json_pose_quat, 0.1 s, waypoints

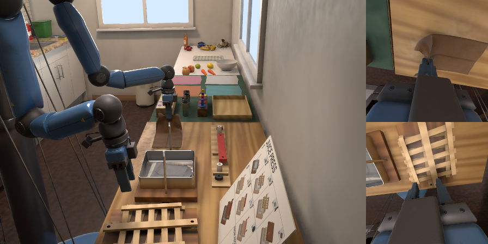R 401 -355 192, 14 0 -99, -1 -100 0, 46. L 465 396 85, 0 1 -100, -2 -100 -1, 4. Base. Camera 593 -1132 709, -4 92 -40, 100 3 -3
{"right": {"position": [0.401, -0.355, 0.192], "rotation": [0.000, -0.998, 0.003, -0.069], "gripper": 0.046}, "left": {"position": [0.465, 0.396, 0.085], "rotation": [0.004, -1.000, 0.008, -0.001], "gripper": 0.004}, "base": [0.000, 0.000, 0.000]}

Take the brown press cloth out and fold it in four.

{"right": {"position": [0.402, -0.356, 0.192], "rotation": [0.001, -0.998, -0.001, -0.070], "gripper": 0.045}, "left": {"position": [0.464, 0.387, 0.091], "rotation": [0.015, -1.000, 0.009, -0.001], "gripper": 0.006}}
